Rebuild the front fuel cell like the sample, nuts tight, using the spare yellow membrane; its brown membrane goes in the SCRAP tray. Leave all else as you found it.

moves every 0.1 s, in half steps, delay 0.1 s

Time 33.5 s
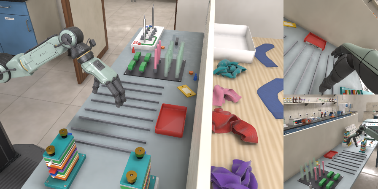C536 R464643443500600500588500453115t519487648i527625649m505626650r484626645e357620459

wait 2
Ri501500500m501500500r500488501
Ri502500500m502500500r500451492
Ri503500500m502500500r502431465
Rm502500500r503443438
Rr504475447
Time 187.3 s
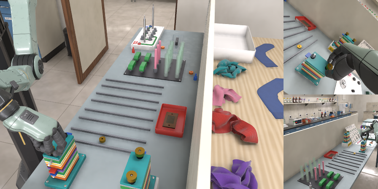C536 R427643373500600500599500484027t520533649i531580650m508578650r487548579e386616453

Rt500499500i500496500m500495500
Ri500496501m500495500
Ri500496500m500500499
Ri500495500
Rt500502499i500498499m500498499
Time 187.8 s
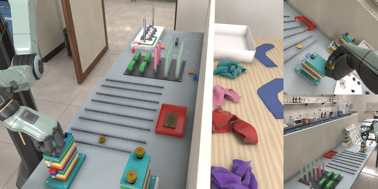C536 R427643373500600500599500484022t519533649i531574650m508573650r487548579e386616453

Rt501513497i499494498m500493498r500500499
Rt502524493i498489496m499488496r500500496
Rt503526492i498487496m499487495
R500498500500502500500t502521494i498489496m499490496r500500496
R500500500500520500500r500500497
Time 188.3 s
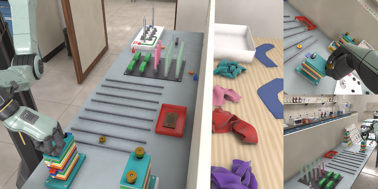C536 R427643373500600500599500484017t519536648i531573650m508572649r487548577e386616453

R500500500500540500500m500490496r500500497
R498498500500548500500t503524492i498489496m500488495r500501497
R498498500500550500500t505522493i498490497r500501497
R498500500500550500500t507525492i498489497m499485494r500501497
R498500500498550502500t508527490i498489496m498483492r500501497
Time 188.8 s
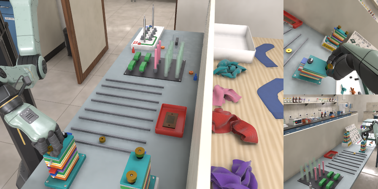C536 R427643373500600501590500457017t516536648i531571649m509574650r487549572e386621460

R498500498498550502500t509528490i498489496m498482492r500501498
R498498498500550500500r500502498
R498498498500550500500t511527491
R496498496500550502500
R496498498500550502500t515527490m500482491
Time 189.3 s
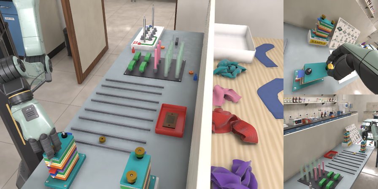C536 R427643374501600500561500421013t513539647i532569649m507573650r487551568e388625470

R496498498500552502500
R494498498500552500500t519527490m499480490
R494498498500552500500t521527491
R500500500500552500500t521527491i496487495m499483492
R506500502500548502500i495483493m500490495
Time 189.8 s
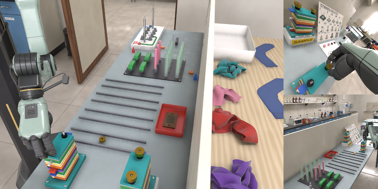C536 R426643373501600500514500401011t512539647i533572650m507568648r487552567e392627474

R506498502500530502500
Rt520527490m500493497
R512500501i496480492m500498499
hold
Rt515520493i497485494
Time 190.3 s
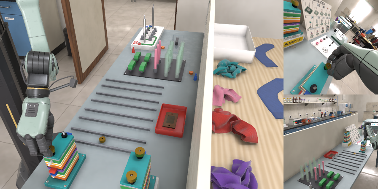C536 R425643373500600499491499400009t513540647i531574650m507562645r487552567e394626474

Rt506507499i499495499m500499500
R514498501502500500500t500499500i501500500m500499500
Rm500501500
R512500501t501499500i500500499
Ri499501500m500501500
Rt502498500i499503500m501503500
Rt504493501i499506500m501512502r500499503
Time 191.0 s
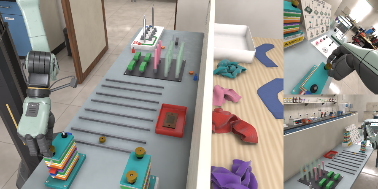C536 R426643373500600500491500400013t512538647i531576650m507564646r487552567e395626474

Rt506489501i500509499m502521503r500499506
Rt505492501m502525504r500499506
Ri500503500r500499507
R498500500m500502501r500499506
R496500500500500500500t501500500m499496500r500498505
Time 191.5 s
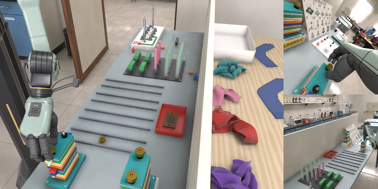C536 R428643373500600500491500400041t518527649i531585650m509589649r487550575e395626474

Rm499495500
hold
hold
hold
R502476506500496500500t500498500i500502500m500502500
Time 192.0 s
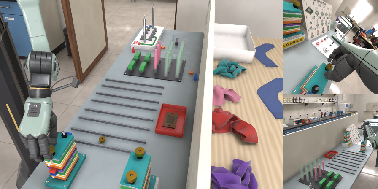C536 R427643373500600500491500400038t519527648i531585650m508584649r487548579e395626473

R505456510500492500500
R513466519500486500500
R520488529500478500500
R523498538500470500500
R527498542500466500500
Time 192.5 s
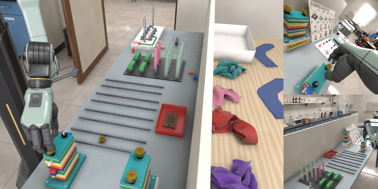C536 R429637376500600500500500400042t519526648i531587650m508586649r487548579e395626474

R529500544502464500500
R529500544502464500500
R529500546500464500500
R529500546500464498500
R527500546502464498500
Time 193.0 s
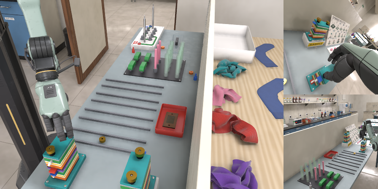C536 R436637388499600500532500405042t519525648i531587650m508586649r487548579e393629480

R527500544502464500500
R529500544502464500500
R529504544502464498500
R525510542502464498500
R523518540500464500500
